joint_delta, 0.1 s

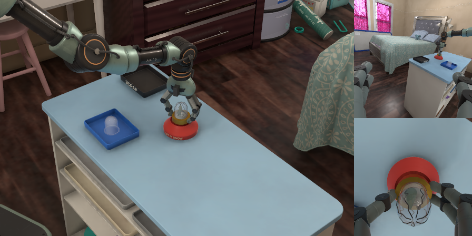R joints 25 32 47 30 -77 60, 486 -536 61, 0 0 -100, 14 -99 0, 50, tips 0 -34 145, 12 33 146, -12 33 146. L joints 13 37 47 124 -91 -17, 495 357 224, 39 -92 -7, -91 -39 9, 126, tips 0 75 145, 12 -74 147, -12 -74 147. Torso joints 776. Base. Camera -797 -1260 1201, 68 39 -62, 50 -86 1

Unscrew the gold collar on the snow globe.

R505497489498506206485t500520495i500484497m500484497 L500500501499501501500 B500500500
